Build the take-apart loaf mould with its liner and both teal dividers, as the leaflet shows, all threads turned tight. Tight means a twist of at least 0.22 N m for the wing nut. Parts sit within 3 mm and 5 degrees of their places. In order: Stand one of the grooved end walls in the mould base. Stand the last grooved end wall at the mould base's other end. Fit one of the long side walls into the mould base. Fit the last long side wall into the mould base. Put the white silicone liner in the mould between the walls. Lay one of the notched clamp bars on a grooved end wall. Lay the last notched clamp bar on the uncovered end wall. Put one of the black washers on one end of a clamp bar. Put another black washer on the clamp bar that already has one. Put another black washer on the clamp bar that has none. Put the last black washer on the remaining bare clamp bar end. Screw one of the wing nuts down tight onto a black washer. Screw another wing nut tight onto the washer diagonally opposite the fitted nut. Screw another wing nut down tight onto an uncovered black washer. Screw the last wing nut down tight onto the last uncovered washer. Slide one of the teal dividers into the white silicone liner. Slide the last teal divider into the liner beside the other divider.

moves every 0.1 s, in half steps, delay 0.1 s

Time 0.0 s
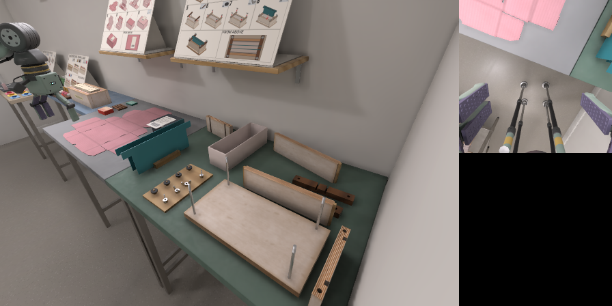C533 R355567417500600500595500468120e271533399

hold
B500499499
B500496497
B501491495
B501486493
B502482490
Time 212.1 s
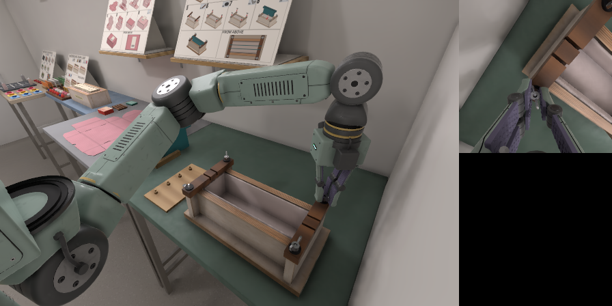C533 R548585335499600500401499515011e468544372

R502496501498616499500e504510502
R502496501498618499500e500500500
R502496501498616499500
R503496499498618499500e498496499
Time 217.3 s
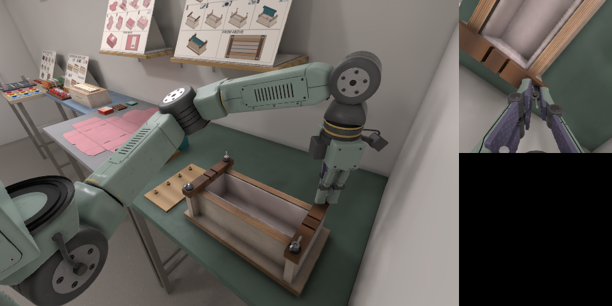C533 R548585335499600500513500599011e470548373

R503500499500618500500e499490497
R503500497497618501500
R503500497497618501500e501498498
R502500496498616499500e501496498
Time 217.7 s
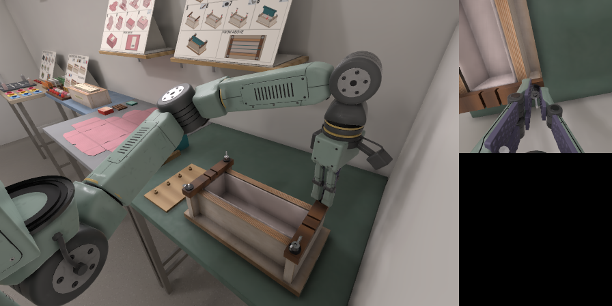C533 R548585335499600500585500552011e470548373

R501500498500618500500
R501500498500614500500e501496498
R501500498499604502500
R501500498499590502500
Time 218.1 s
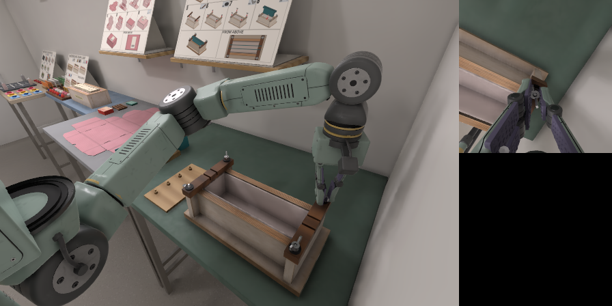C533 R548585335500600500595500468011e470548373

R501498498499574502500e503500499
R500498500499558502500e493480497
R500500500500534500500
R500500500502514501500
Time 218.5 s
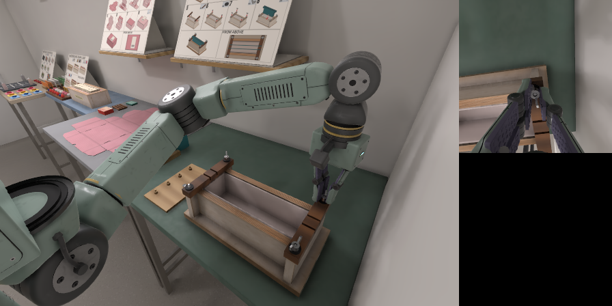C533 R548585335500600500567500426011e469547373

hold
hold
R500498500502504501515
R500496500
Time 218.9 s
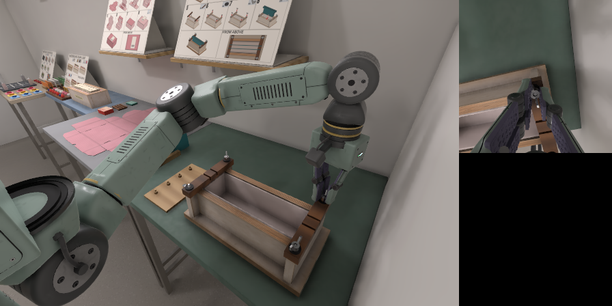C533 R548585335500600500561499420011e469547373

R500486500
R497474501
R494468504
R485468508500502500520
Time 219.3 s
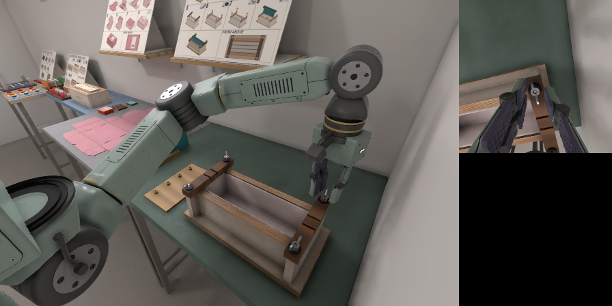C533 R548582335500600500559500420026e469545372

R462478520498504499500
R436488532498504499500
R412494547498508499500
R397494556498510499500e388506541
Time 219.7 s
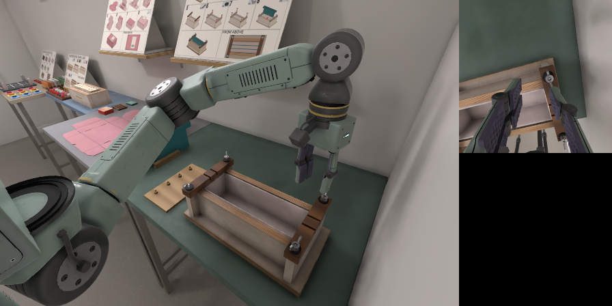C533 R540577339501600499557499418045e461544376

R389496559498510499500e368488529
R386498560498510499500e365498521
R386500560498510499500e362500508
R386502560498510499500e364506499
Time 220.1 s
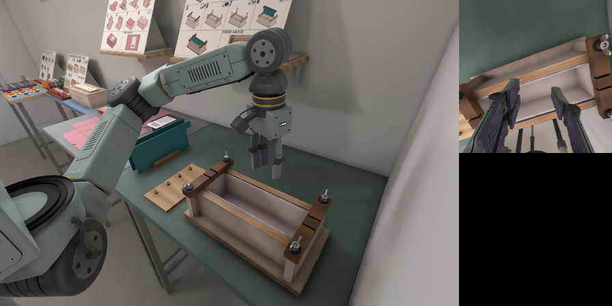C533 R515576352503600498551497414046e433544382

R384502561498512499500e364512490
R384502561498512499500e367512478
R387510558498510499500e374516468
R391522555498510499500e379516457
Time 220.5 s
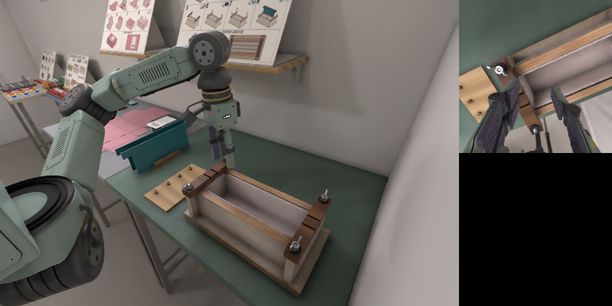C533 R490576365506600497543495410046e403546380

R403542548502510501500e397532461
R414560537504510502500e417554470
R426580532504508502500e429568473
R435588525505506503500
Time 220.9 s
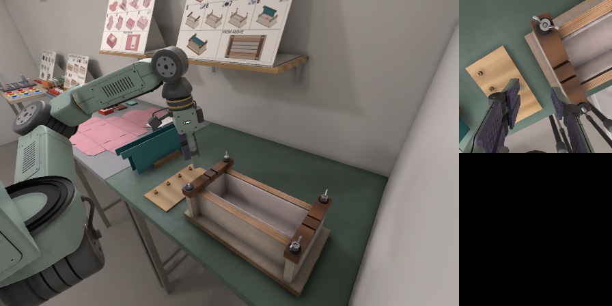C533 R468585375506600497536495407046e380555372

R449580516505506503500
R461566513505506503500
R476544509
R487528505
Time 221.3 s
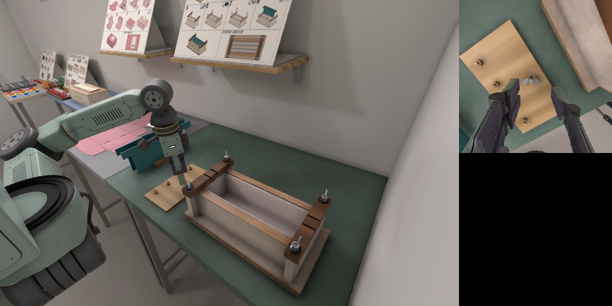C533 R457601379506600500532498405046e368569366

R495512502
hold
R500500500
hold
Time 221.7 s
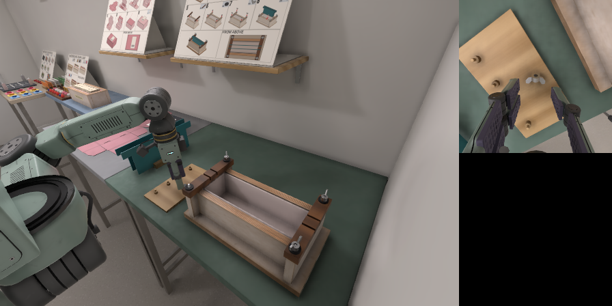C533 R455606380505600501531499405046e366571364

hold
hold
hold
R500502500
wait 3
R499504502501506498500
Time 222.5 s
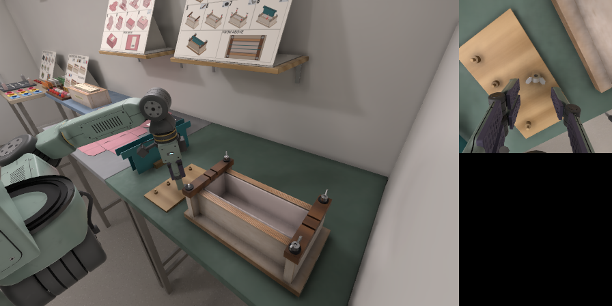C533 R455607380505600501531500405046e366571364

R499512502501510498500
R500522500500508500500
R503530499
R502524501
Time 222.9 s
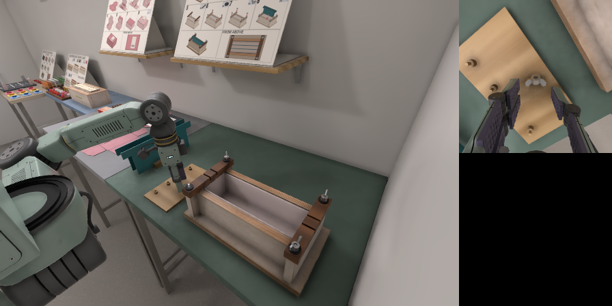C533 R455610380505600501526500404046e366574364

R500516500
hold
R500502500
R502502501500500500460
R502502501500500500460
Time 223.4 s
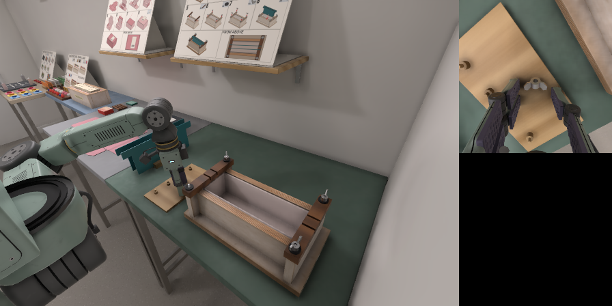C533 R455613380505600501526500404046e366576364

R500502500500500500460
R500502500500500500460
R500502500500500500466
hold
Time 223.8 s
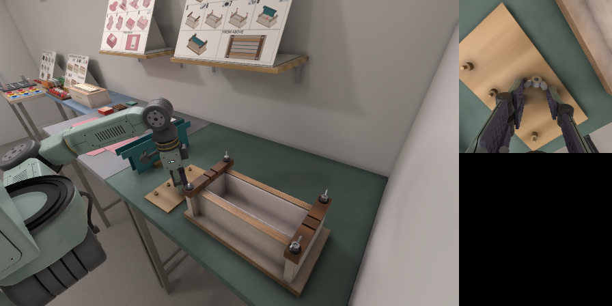C533 R455613380505600502526500404033e366575364

hold
hold
hold
hold
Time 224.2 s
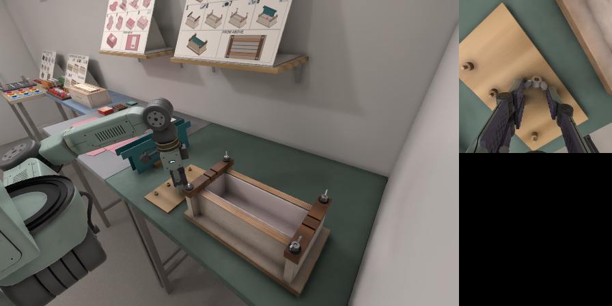C533 R455613380505600502526500404032e366575364

R500494500
R500486500
R500482500
R500484500
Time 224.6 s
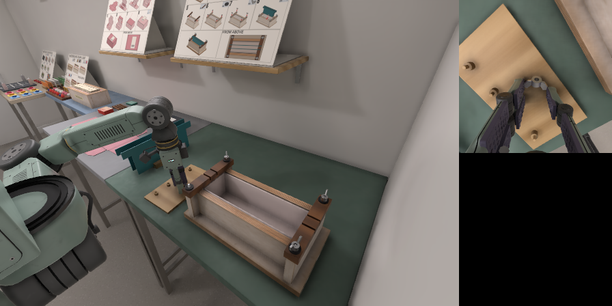C533 R455612380505600502526500404032e366575364

R500490500
hold
hold
hold
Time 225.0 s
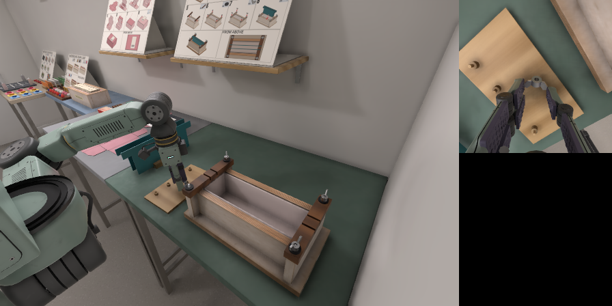C533 R455609380505600501526500404032e366573364

R502488501500496500500
R503474503500490500500
R511470510499472502500e510460507
R518472517500452504500e516418503
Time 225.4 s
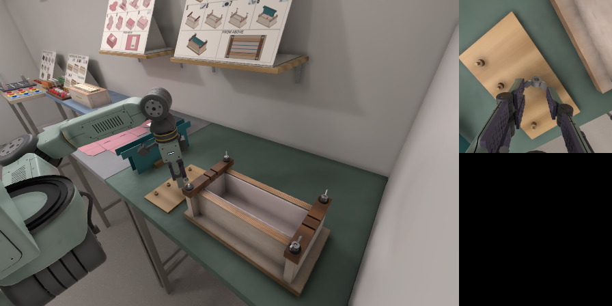C533 R456606380505600502533500405032e367571365

R526478525502430505500e524410505
R530486530504412506500e541422512
R533492533505406504500
R535494534507406503500
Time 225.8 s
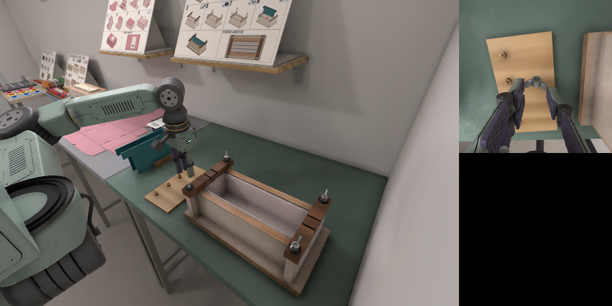C533 R462602386498600504578504438032e373554367

R534494531512406503500e551462519
R536496532514404504500e552468520
R533498533514406502500
R533498533515406500500
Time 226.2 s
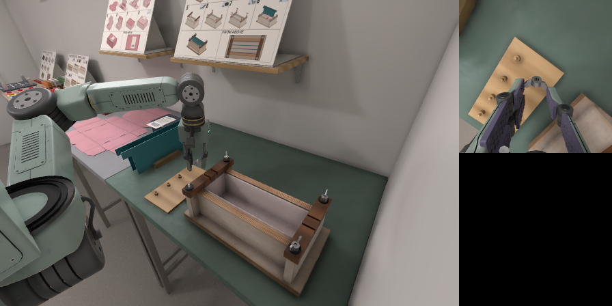C533 R469601394490599508599509507032e385545371

R534500531518408499500e552480516
R535504529521408499500e552508526
R533506529524408500500e554508525
R533508529527408499500
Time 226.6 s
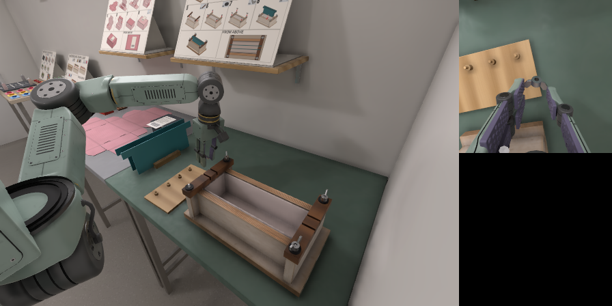C533 R477601401483598512570503572032e397541375

R535508525531414499500
R536506521535412501500e569482508
R536506517537418502500e569508517
R539506516539420501500e575510515
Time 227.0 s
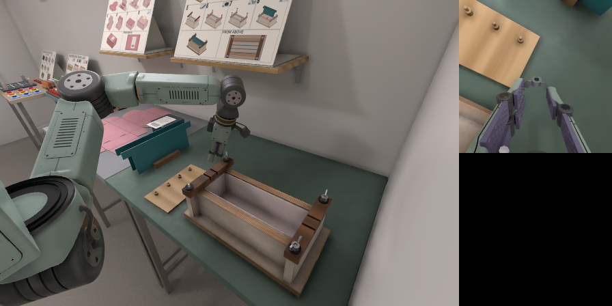C533 R484603406471594520510483598032e411538378

R539504511544424501500
R538502509548426500500
R537500506551430499500
R534500507553434500500
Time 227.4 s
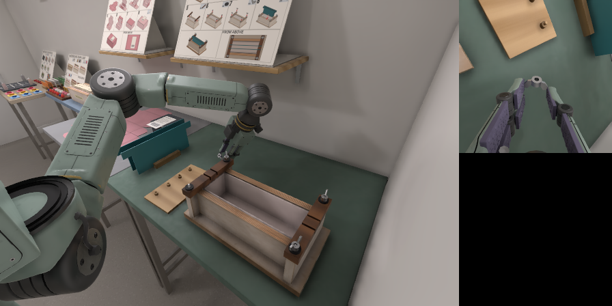C533 R493604409456585529458452577032e429538380

R531498504557436500500
R528496502558440498500e579496482
R523498502562444496500
R520500500566448495500
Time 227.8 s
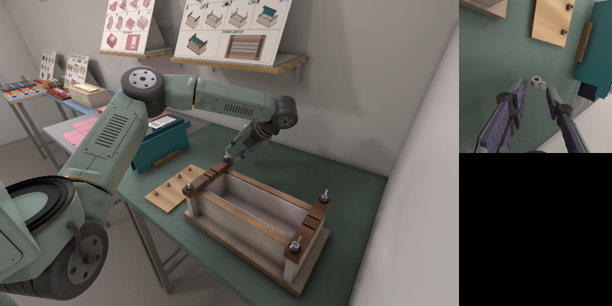C533 R500603410440570538432430522032e447538377

R517502497569452494500e565508479
R515504496570456491500e566498471
R512504497571460489500e568492463
R513506495574464488500e570496460
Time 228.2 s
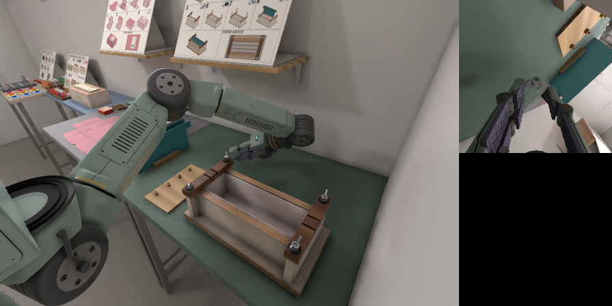C533 R503604409428553545431435467032e463539373

R513508495577468487500e568502459
R511510496575474486500e566508458
R509514495565480488500e554514464
R506516496552486489500e542520476
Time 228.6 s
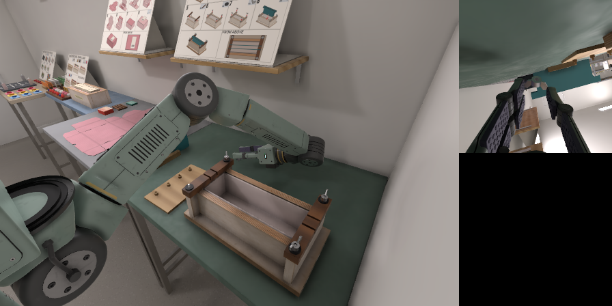C533 R505606408420530551442479421032e478539364

R503520499533494491500
R500520500515498496500
R500512500505500498500
hold
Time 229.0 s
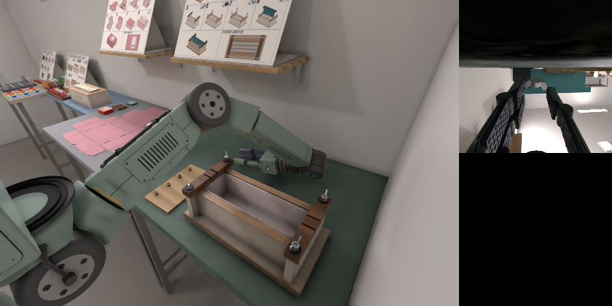C533 R506610408418522553446500416032e484543360

R500500500498500499500
hold
hold
hold
R497500503
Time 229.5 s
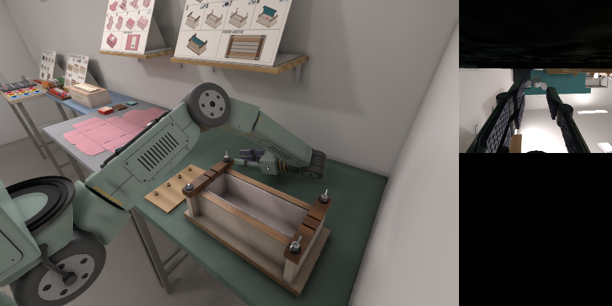C533 R506610408418523553445500416032e484543361

R490504507
R488506508502498501500
R488508508
R493510506
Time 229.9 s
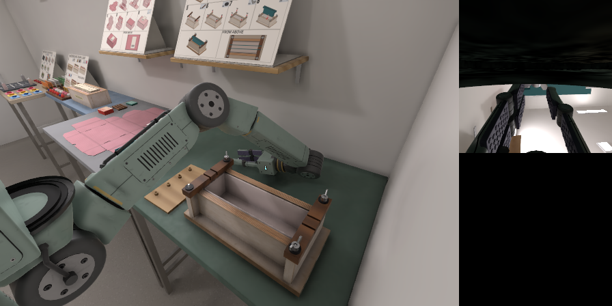C533 R504611409418522553446500416032e483544361

R494512504
R497508503
hold
R503502499
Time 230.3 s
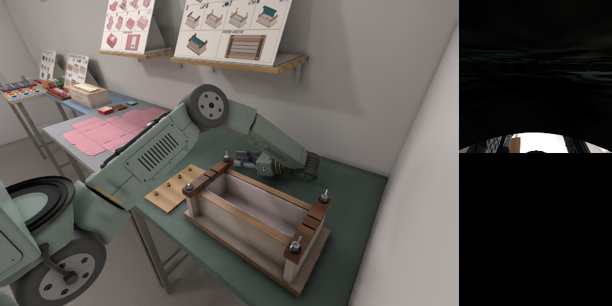C533 R503613410418522553446500416032e483545362

R506502496500500500514
R509500495
R510498493
R510498493
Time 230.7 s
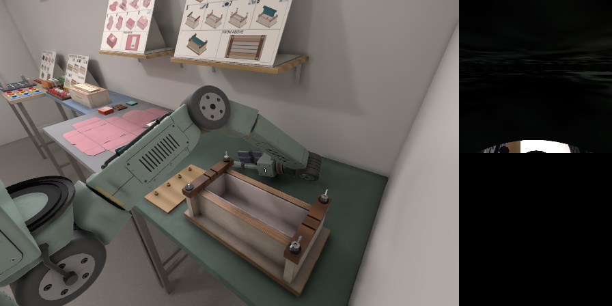C533 R504613410418522552446500416043e484545362

R510500493
R507500494498502499500
R506498496
R503492497
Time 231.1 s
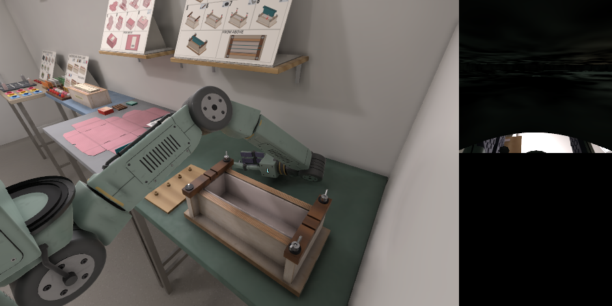C533 R506613408418523553445500416046e485545361

R503488499
R500478500
R500474500
R500482500
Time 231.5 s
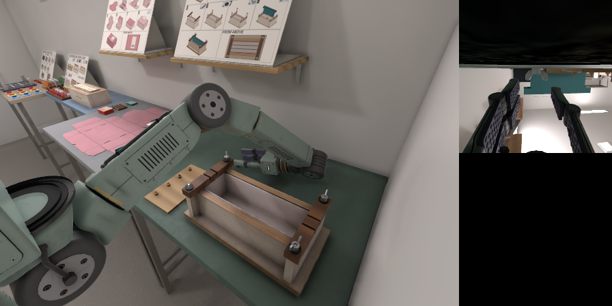C533 R507609408418523553445500416046e484544360

hold
hold
hold
hold
R501498498494500499479
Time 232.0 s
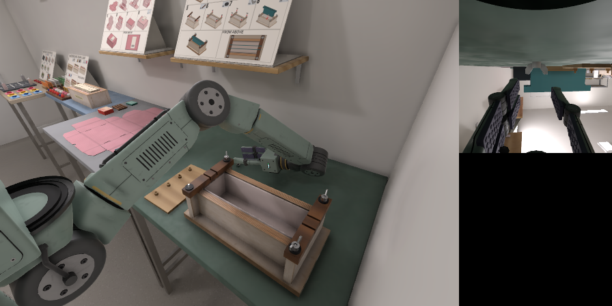C533 R507607408418523553445500416046e484542360

R500498500483502499500
R497496501469508495500e467480518
R495496502456512491500e444480536
R494494504446518488500e427480543
